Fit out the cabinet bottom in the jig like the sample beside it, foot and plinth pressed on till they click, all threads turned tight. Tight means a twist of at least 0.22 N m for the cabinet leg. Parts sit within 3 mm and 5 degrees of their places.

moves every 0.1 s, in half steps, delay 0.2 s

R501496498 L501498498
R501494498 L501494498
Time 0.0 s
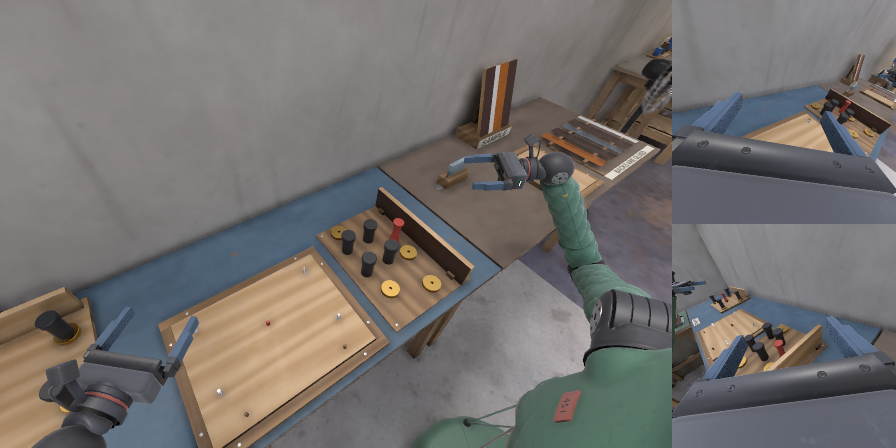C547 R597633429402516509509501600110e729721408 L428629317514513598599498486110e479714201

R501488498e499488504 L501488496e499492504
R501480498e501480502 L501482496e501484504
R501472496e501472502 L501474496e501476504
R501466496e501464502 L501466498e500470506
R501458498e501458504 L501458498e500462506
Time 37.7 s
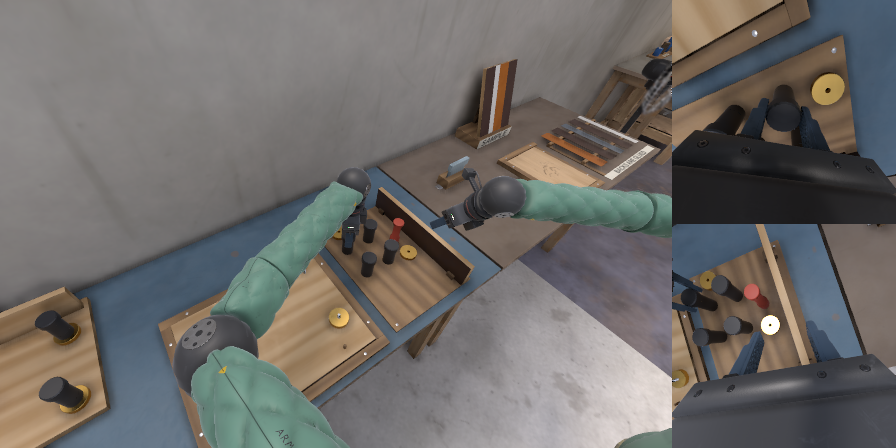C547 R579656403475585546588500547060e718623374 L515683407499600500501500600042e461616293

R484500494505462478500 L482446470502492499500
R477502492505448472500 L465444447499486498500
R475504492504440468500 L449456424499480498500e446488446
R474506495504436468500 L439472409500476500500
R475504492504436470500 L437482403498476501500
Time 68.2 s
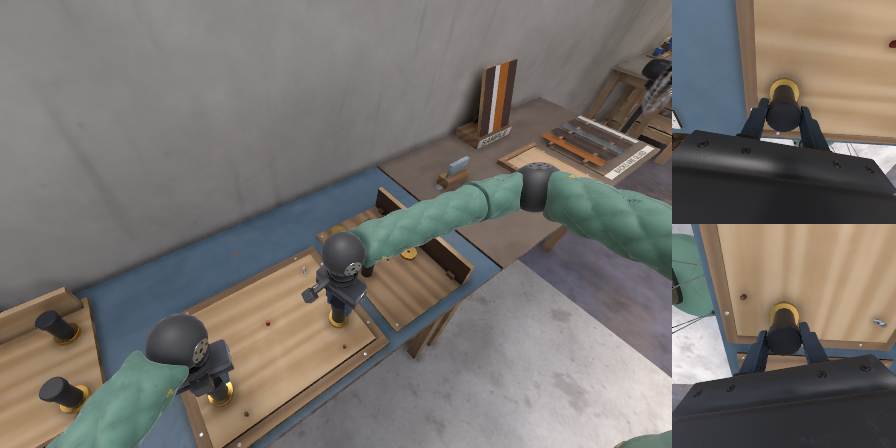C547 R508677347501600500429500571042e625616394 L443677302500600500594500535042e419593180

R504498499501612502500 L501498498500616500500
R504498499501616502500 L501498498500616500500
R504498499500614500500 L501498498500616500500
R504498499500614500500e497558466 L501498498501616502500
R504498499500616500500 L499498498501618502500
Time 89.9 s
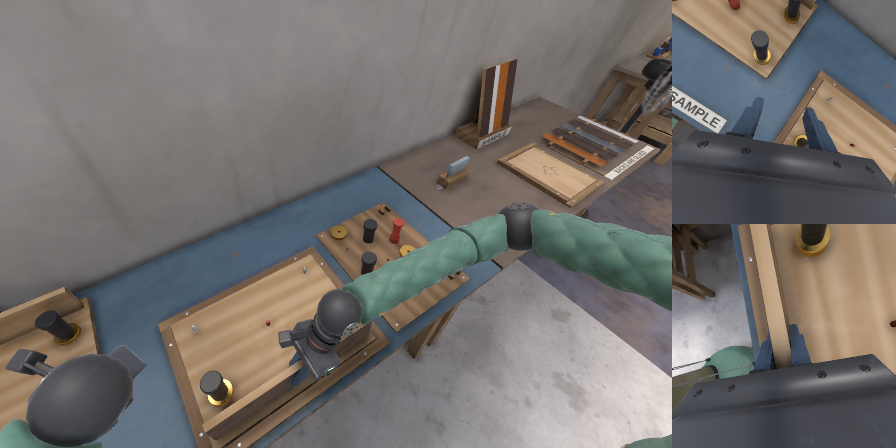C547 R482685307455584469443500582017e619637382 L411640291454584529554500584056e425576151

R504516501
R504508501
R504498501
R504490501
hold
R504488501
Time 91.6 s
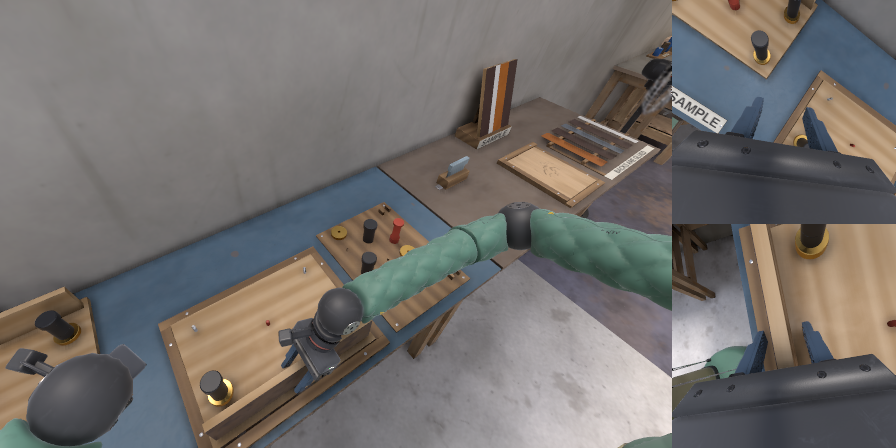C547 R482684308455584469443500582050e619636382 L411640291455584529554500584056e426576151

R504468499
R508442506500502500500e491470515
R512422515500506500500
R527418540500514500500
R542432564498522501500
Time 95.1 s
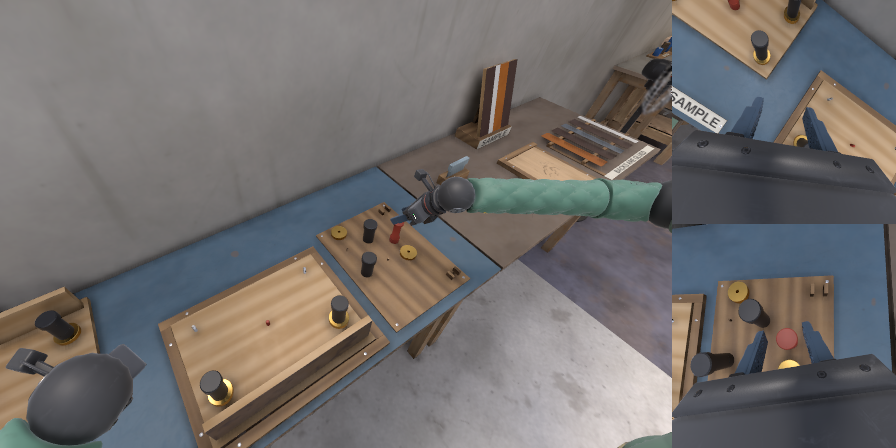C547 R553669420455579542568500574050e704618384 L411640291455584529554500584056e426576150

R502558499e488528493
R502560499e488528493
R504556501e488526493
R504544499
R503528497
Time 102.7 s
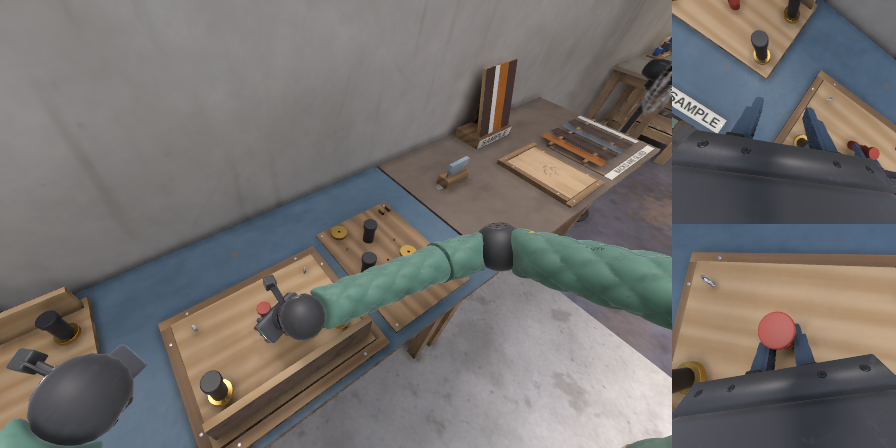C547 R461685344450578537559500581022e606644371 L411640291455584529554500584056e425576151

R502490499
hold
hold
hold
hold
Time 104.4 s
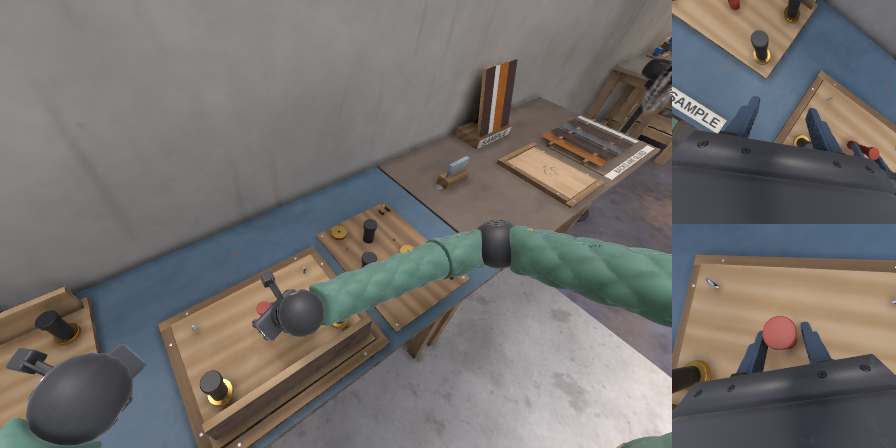C547 R461682344451579536559500581046e605643372 L411640292455584529554500584065e425576151

R509388504 L544512557501510502500
R514382507500502500500e482450525 L558516580501512502500
R521386509e486450524 L564520587500512500500
R531386515500504500500e495452526 L567520590501514502500
R542392520499506498500e503454526 L567518590502514501500
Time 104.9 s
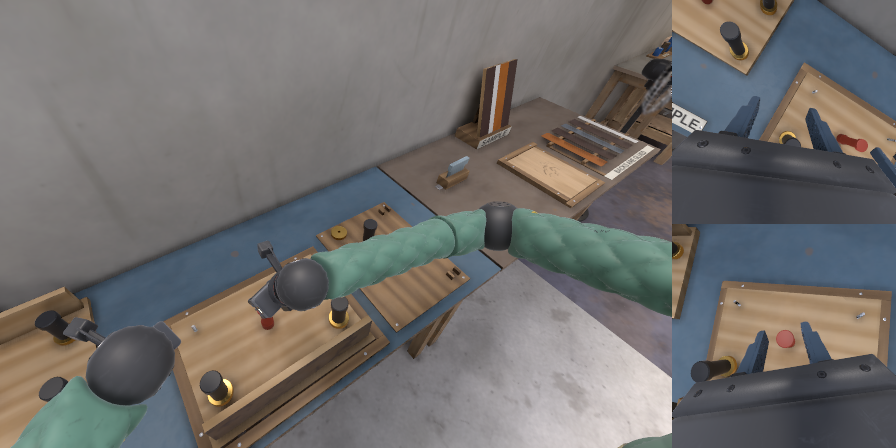C547 R463655345451579537559500580046e603633378 L421644305456584533560500580065e422581162

R559402526498506499500 L567520590502514501500
R576418536498508499500 L567520588501514502500
R590448543499510498500 L569520589501516502500e494538603
R600476550499512498500 L569520589502516499500
R605500553498512499500 L568520592502514499500
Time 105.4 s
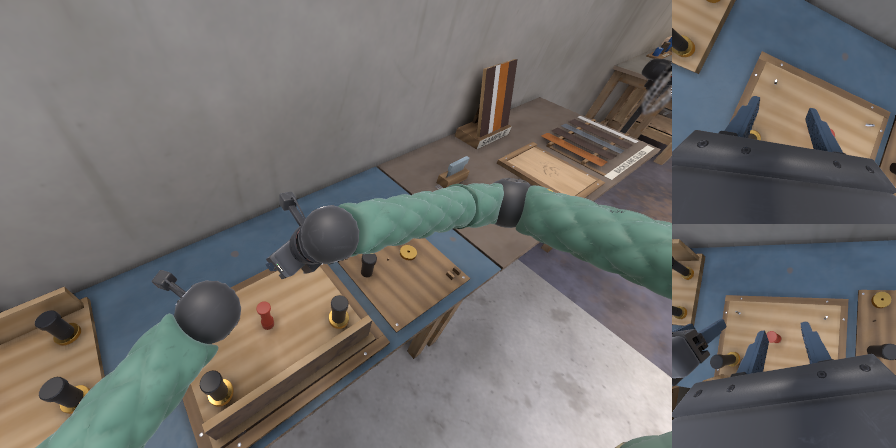C547 R478630352453580539564500577046e609622386 L438650329460583539570500572065e418592187

R605516553498512499500 L567522588501514502500
R604526551499512496500 L567522590501514502500e513538604
R603526552499512496500 L567522588502514501500e516532601
R604526551498512499500 L567520590502514501500e521532602
R604528549498512499500 L567520588502514501500e525532601
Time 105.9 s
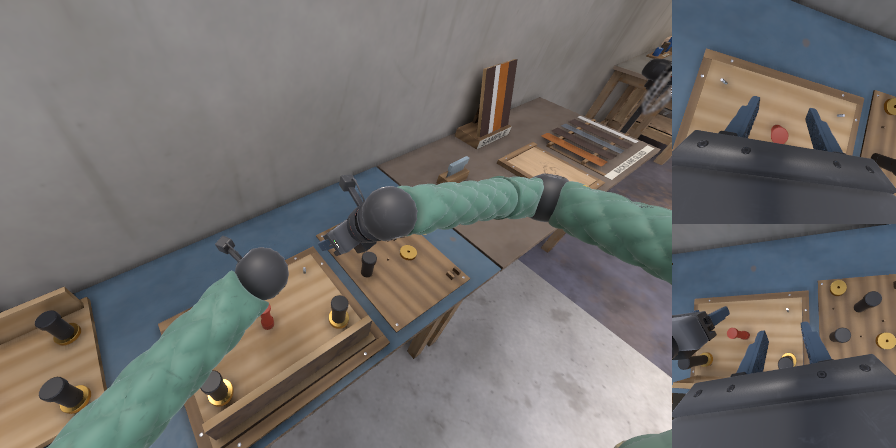C547 R504633366459581542572500570046e634622392 L455656353465583544579500562065e420601213

R606528551498512499500 L570520591502516499500e529530602
R604526551499512496500 L567520590502514499500e532528599
R605526553499512496500 L567520590502514501500
R603528552498512499500 L567520588502514501500
R604526551498512499500e614480485 L567520590502516501500
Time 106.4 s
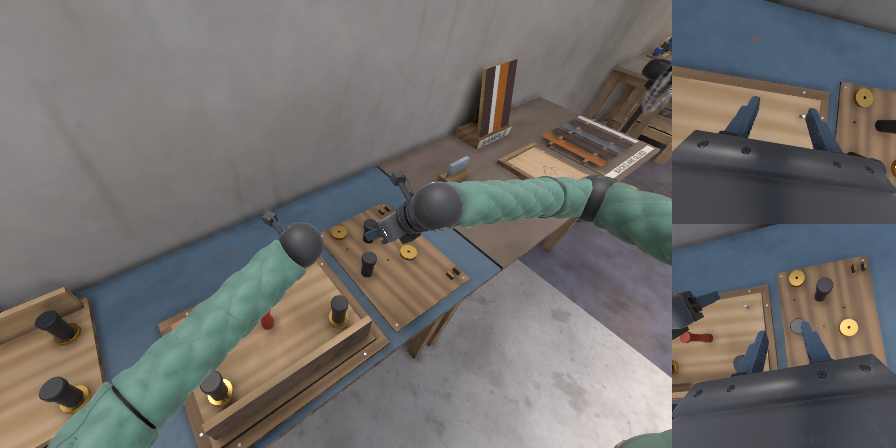C547 R531640379465582545579500562046e664623393 L473663377471582549586500551065e426608238

R602524550498512499500e607474482 L564520587501514502500
R601526548498512499500e606474478 L564520587502514499500
R601528548498512499500e605472474 L566522586502514499500
R600526548498512499500 L564522585502514499500
R598526549499512498500 L564524587502514501500e560514588
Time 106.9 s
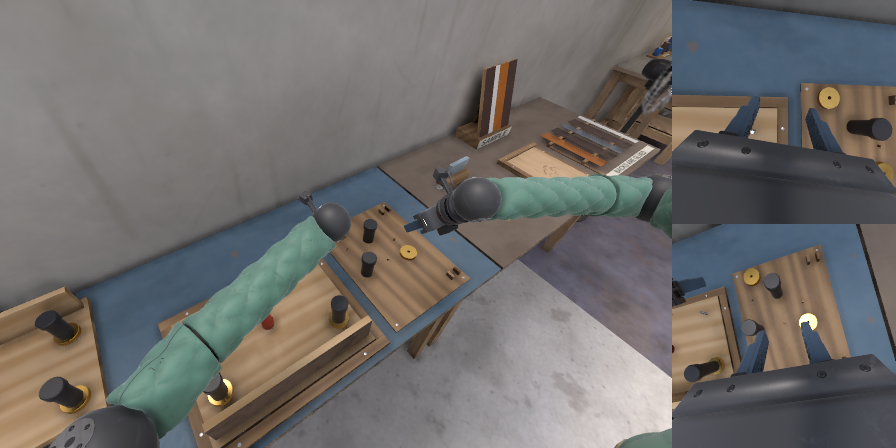C547 R559648393471584546585501553046e695617388 L490669401477581554592500539065e437614261

R587526541499510498500 L562530585502514501500e564514585
R568520532499508498500 L558532578502514499500e564516578
R542514520 L542536557502510499500
R521508509499504498500 L523534533502506499500
R509504502 L507528513
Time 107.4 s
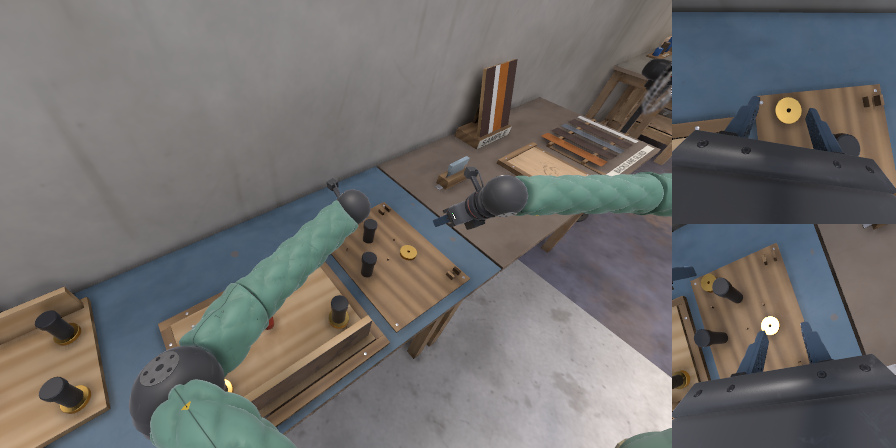C547 R581655404476585547589500545046e719609380 L506677423484581556596500528065e451617281

R501500498500500500500 L500516500
L501506498
hold
hold
hold
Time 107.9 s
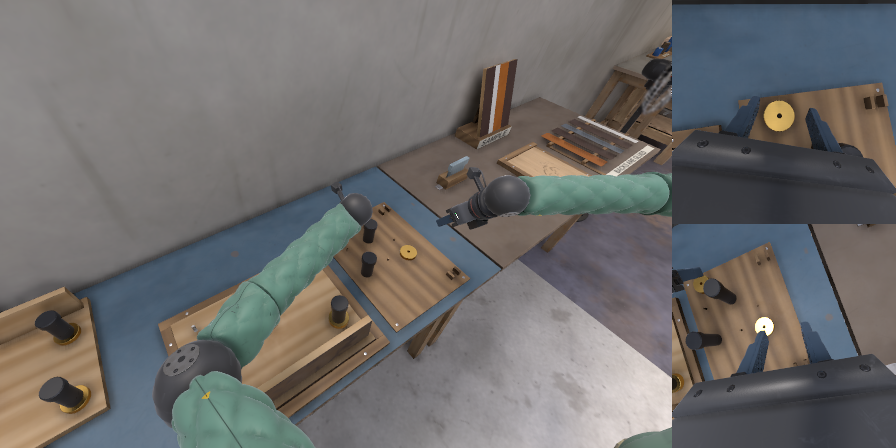C547 R583656405477585547590500544046e722607378 L509683426485581557597500526065e456621284

L499498496
hold
R499496496
hold
R499496496
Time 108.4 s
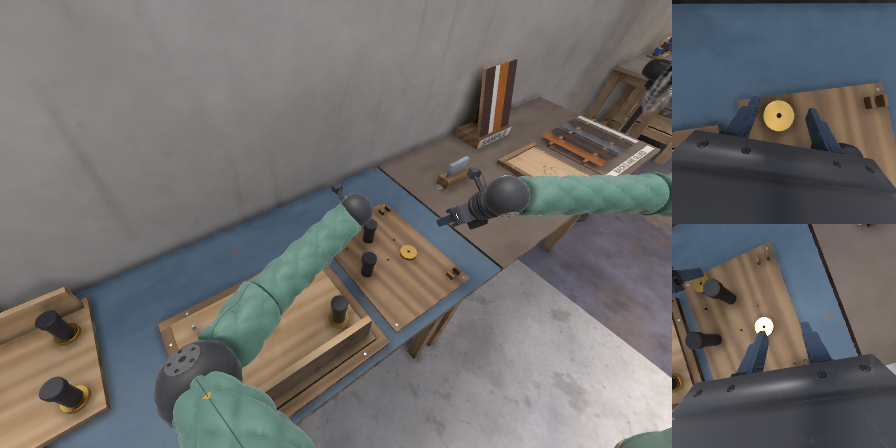C547 R583656405477585547590500544046e722607378 L509683426485581557597500526065e456621284

R497496495 L498496494
L497496495
R497496495
R499496496
hold
hold
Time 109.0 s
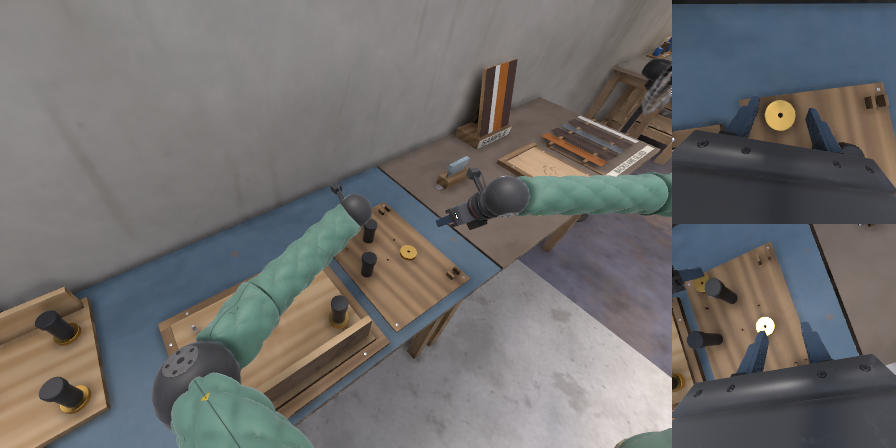C547 R582656404477585547590500544046e721608378 L508683426485580557597500526065e456621284

L501504498
L501514498
L501530498
L499544498
L499546496
L499534496
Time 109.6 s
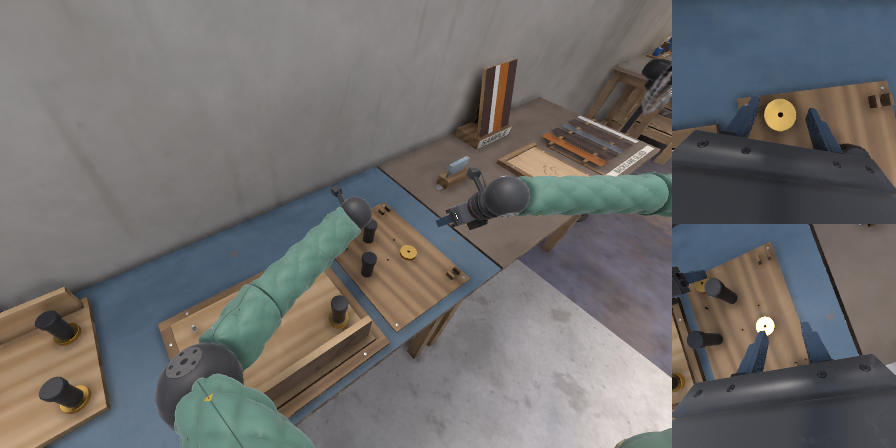C547 R583656404477585547590500544046e721608378 L508687426485581557597500526065e457623284

L499516496
hold
hold
R499496496500500500519 L499496498500500500460
L499496498500500500460
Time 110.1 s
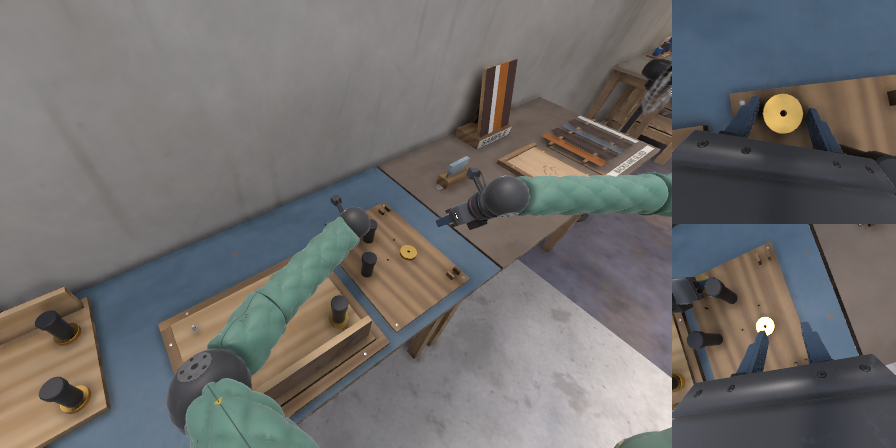C547 R582656404477585547590500544046e721608379 L508695426485580557597500526065e459627283

L499496498500500500460
L499496496500500500490
L499496496500500500490
R493502498500498500500 L499486496500500500490e505492511
R485512498502492499500 L499472496e501486512
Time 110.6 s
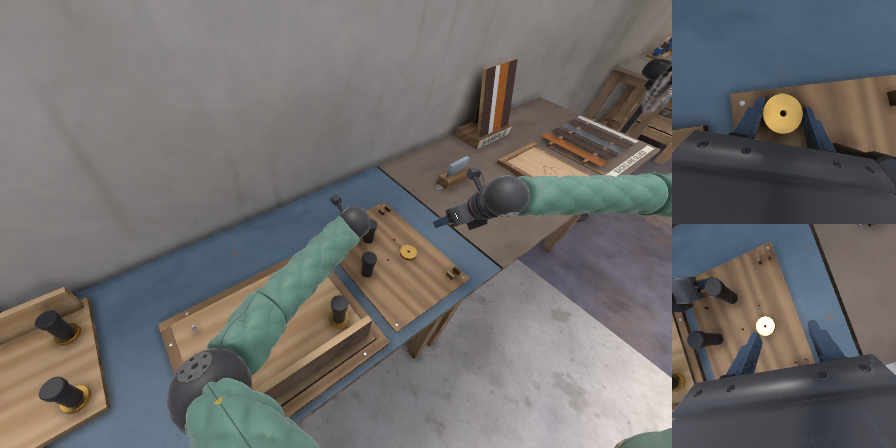C547 R582656404477585547590500544065e721608379 L508695426485581557597500526052e459626283

R469528500502482501500 L487454483e487482499
R453544502502474501500 L469444463500498500500e469478477
R441554503503468503500 L449444439502496499500e453478455
R436558500505466503500 L435458424500494500500e444480438
R442562501505468503500 L426472414500494500500e444486428
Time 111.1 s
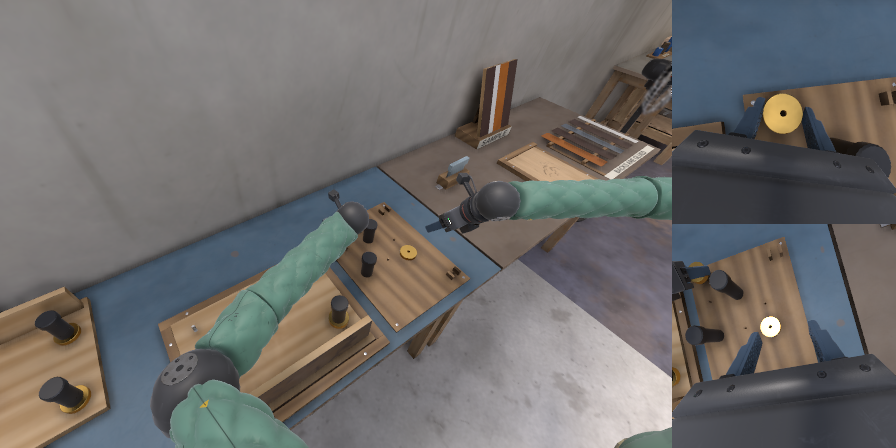C547 R576662405471585545584500554065e718611379 L505687422484581557596500527052e454622280

R451566501503472503500 L425478412500494500500e449490424
R469558500501482502500 L423484411500492500500e452490420
R487544497501492502500 L423486413500492500500e456488419
R499526498 L425488412500494500500e458486418
R501514498 L425488410500494500500e461484415
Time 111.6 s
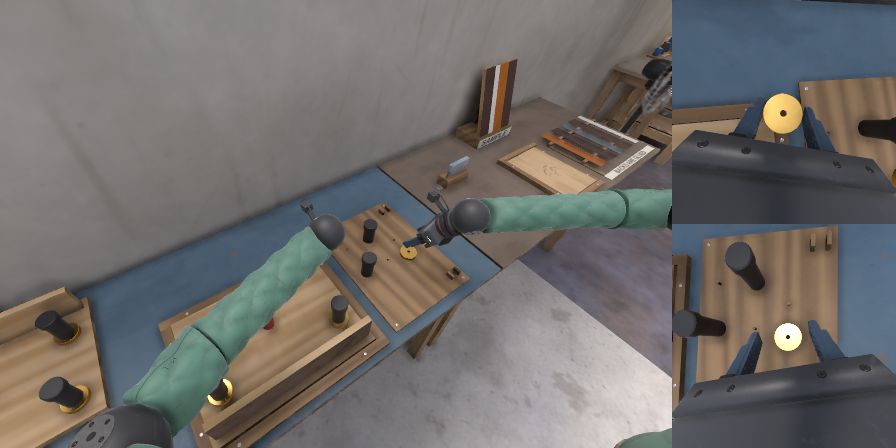C547 R563679406459583538568500574065e711619380 L487680401481580556595500532052e438618260

R499502498 L423490411500494500500e465484416
L423490413500494500500e470482417
L425492412500494500500e472480416
L423490411500492500500
L423490411500492500500
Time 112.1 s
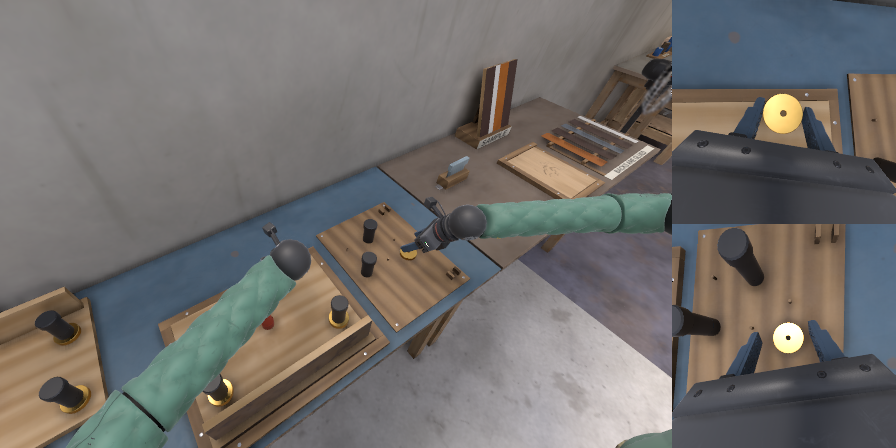C547 R563683406458583538567500574065e711620379 L466677379477580555593500538052e427612235

L425488412500494500500e482474416
L423488411500494500500e483468413
L423490411500492500500e488470416
L423492413500492500500e493472417
L426494414500494500500e496470420
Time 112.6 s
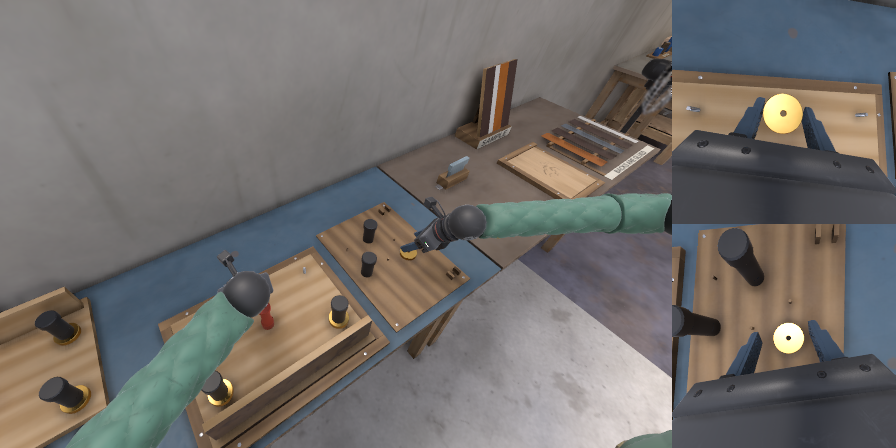C547 R563683406458583538567500574065e711620379 L446675356474580554590500543052e420605209

L426498414500494500500
L431504417500494500500
L449514439
L472524464500496500500
L490524484
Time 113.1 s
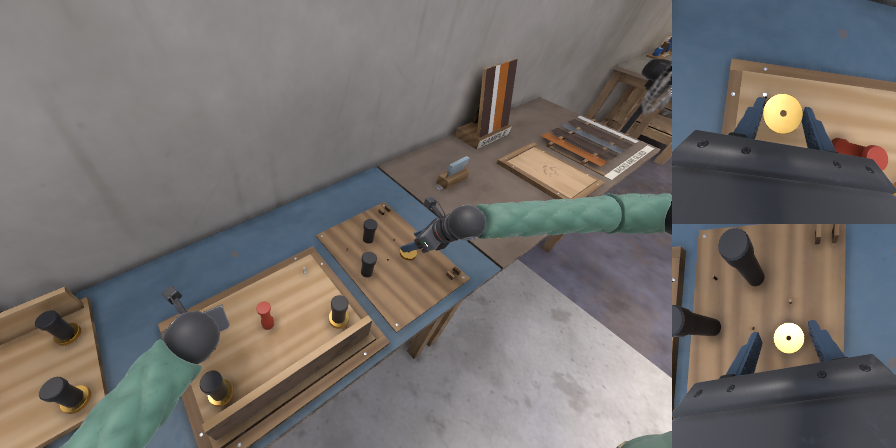C547 R562683406458583538567500574065e711620379 L426675334471580552587500549052e419597185

L499514496
L502504499
hold
hold
hold
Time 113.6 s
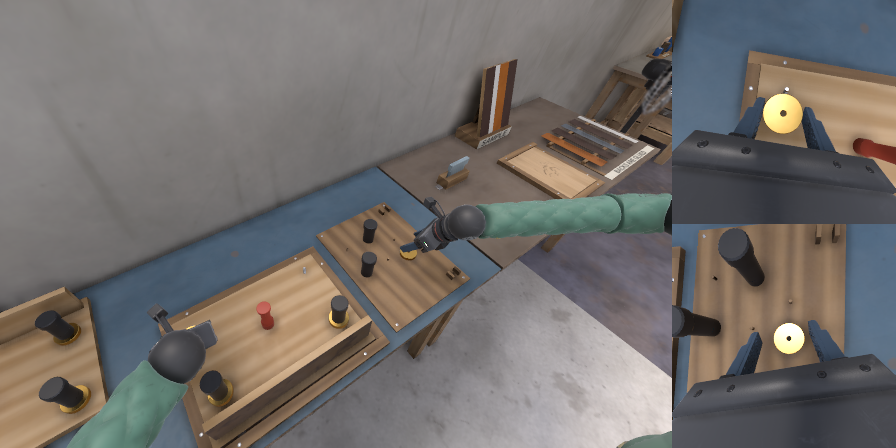C547 R562683406458583538567500574065e711620379 L422680329470580552587500550052e420597181

hold
hold
hold
R502498499 L502496501
R504500501 L505496503
hold
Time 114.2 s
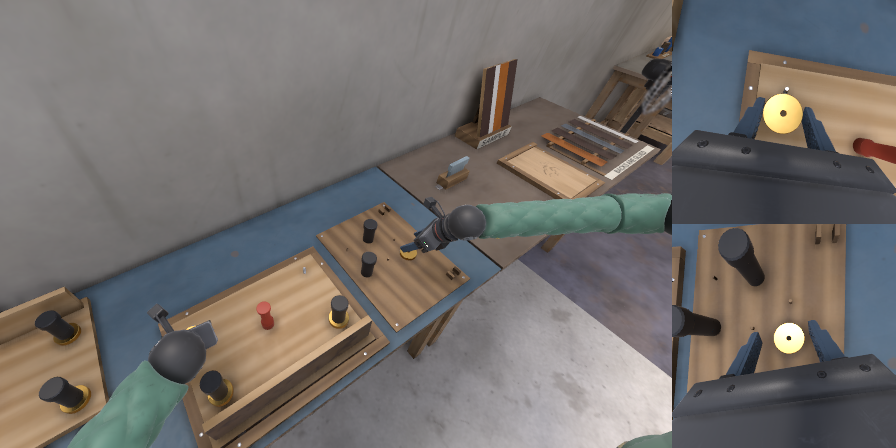C547 R562683406458583538567500574065e711620379 L422680329470580552587500550052e420597181

hold
R502498499 L502498499
R502506499 L496500509
R502518499 L489502521
R504536501 L480504534e496508547
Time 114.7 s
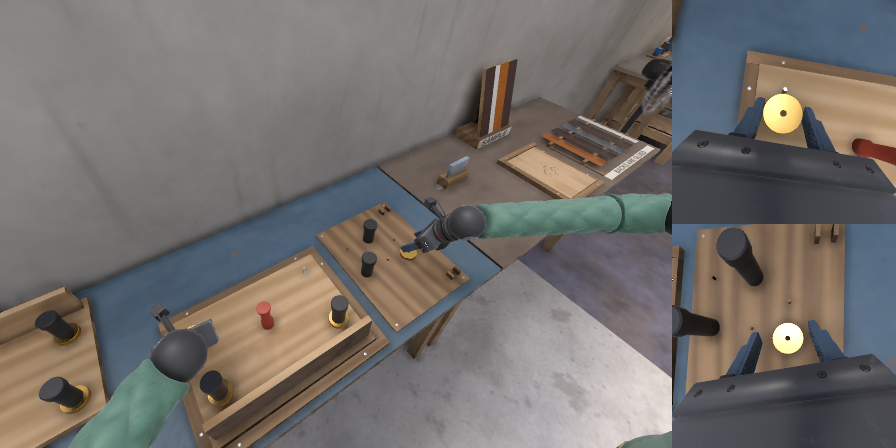C547 R563684406458583538567500574065e711620379 L422680330470580552587500550052e420598182

R504548501 L478504541
R502542499 L482506536
R501528498 L491510521
L498510507
R503500497 L501514498
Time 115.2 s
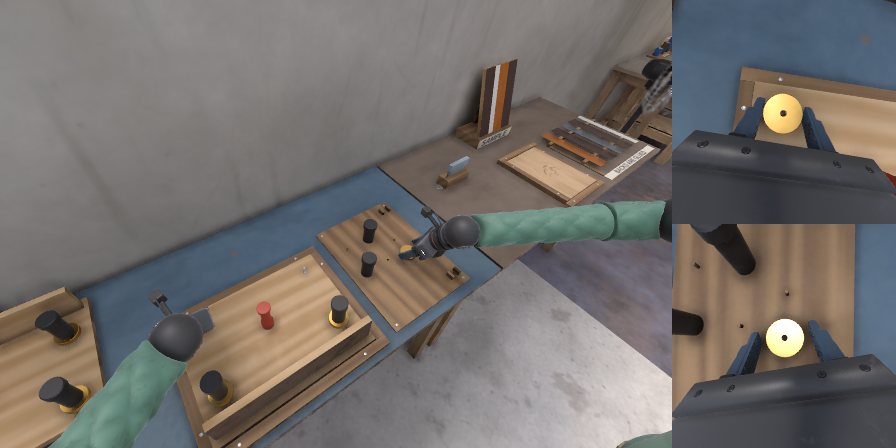C547 R563694407458583538567500574065e710624377 L417683339470580551587500550052e419600190

L501522498
R502498499 L502526499
L502528499
L502524499
L502512499
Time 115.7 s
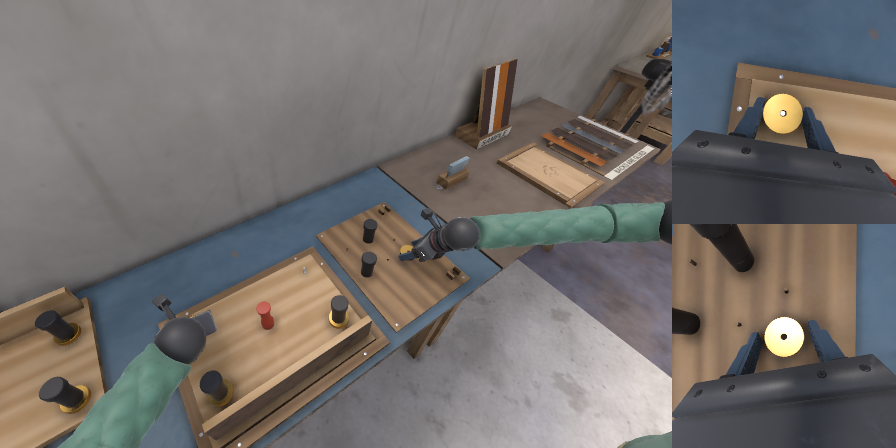C547 R563695406458583538567500574065e710625377 L417689339470580552587500550052e420603192

hold
hold
hold
R502498499500500500460 L504498499500500500513
R502498499500500500460
R502498499500500500460
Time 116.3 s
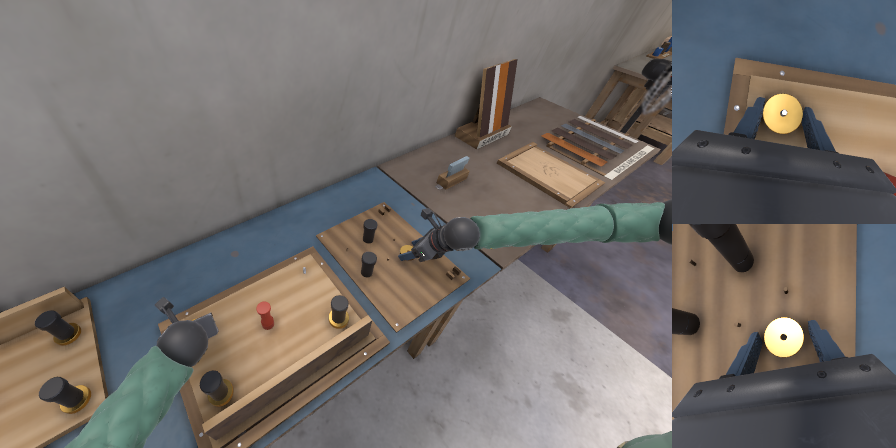C547 R563695407458583538567500574065e710625377 L417692339470580552587500550052e421604192

R501496498500500500460
R501494498500500500490 L502494499
R502484499500500500490 L502484499
R500468500500500500490 L502470499
R493442496e490482515 L504446501e492480508
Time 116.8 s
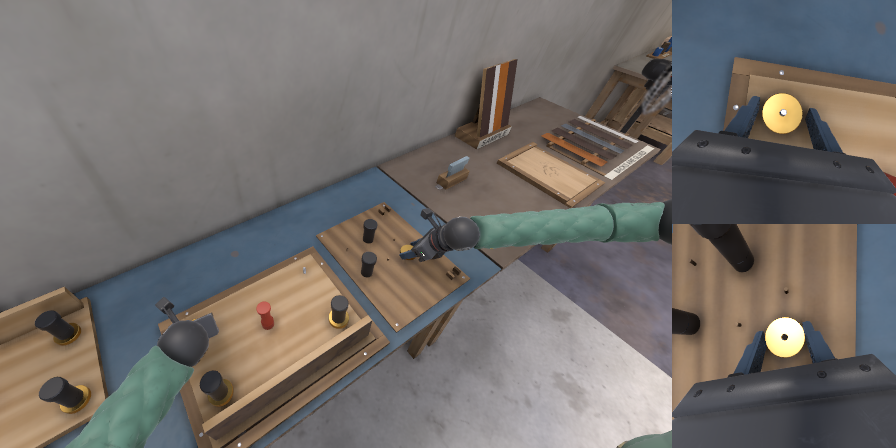C547 R563694406458583538567500574051e710625377 L417692339470580552587500550065e421604192

R483420490e481480522 L508426506498496501500e491474513
R458414480502498499500e457490526 L520410520498490499500e491482527
R435424472e433508528 L533410531498484499500e493490545
R416440464500498500500e410522528 L538416535498482499500
R407456460e399528526 L536428534498484499500
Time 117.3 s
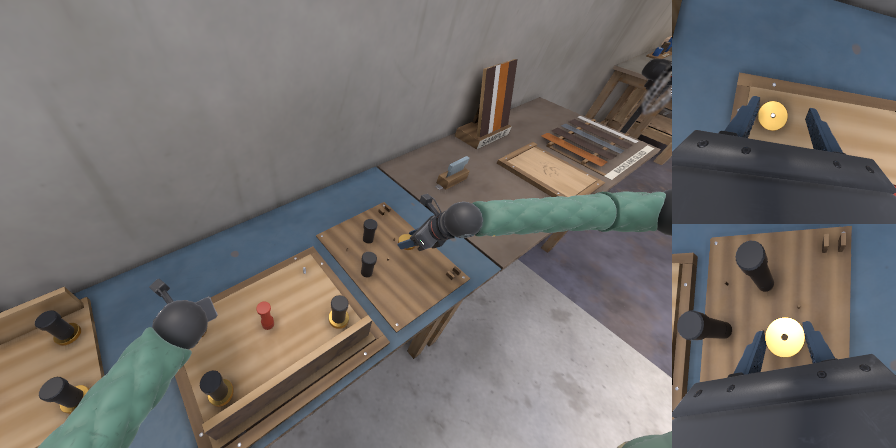C547 R557678404458582538566499575051e707621381 L420675342468581550584500554065e419599193

R402472458500498500500 L527446526498488499500
R399480454 L521458517500490500500
R397484455501498502500 L514474507500494500500
R401488456501498502500e388528507 L507486502
R399492454e383524504 L504492501
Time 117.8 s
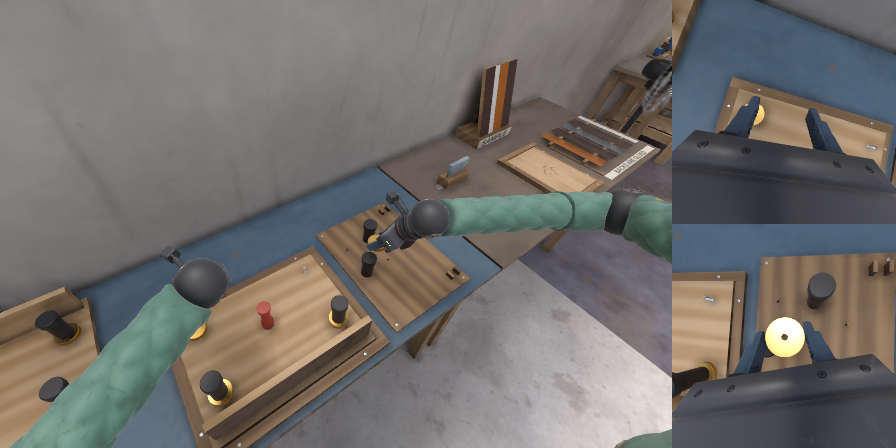C547 R531669394458583537565500576051e682628387 L427661349463582544577500564065e418597202

R400496456500498500500
R400504456500496500500
R404512457
R414524463501498502500
R427536467
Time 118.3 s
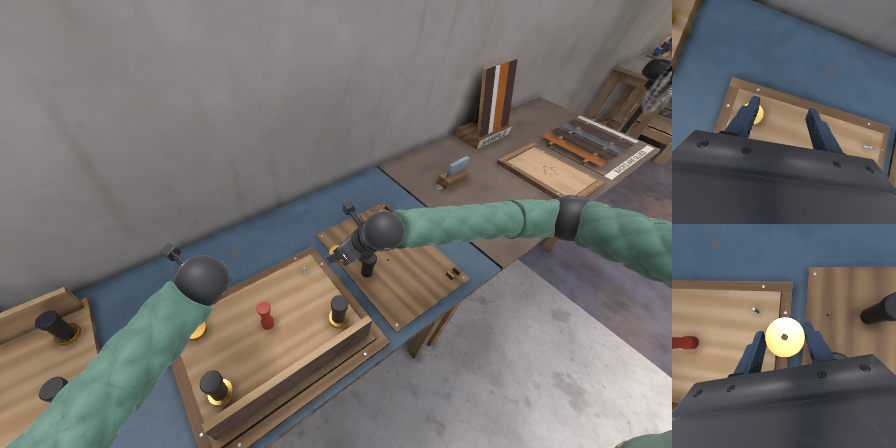C547 R504670383457583536564500577051e654634387 L427660349463582544577500564065e418597203

R458540480e450518484
R483538490
R499524498
R506514498
hold
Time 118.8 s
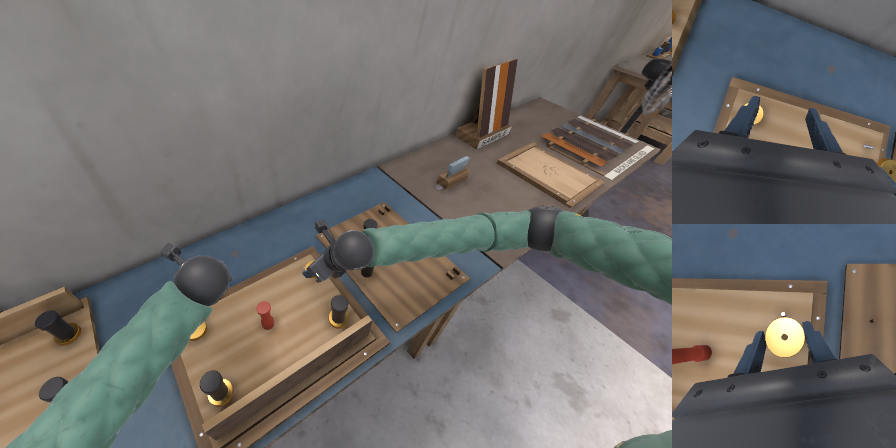C547 R490679377456583536563500577051e638640383 L427660349463582544577500564065e418597203

hold
hold
hold
hold
hold
R504494501
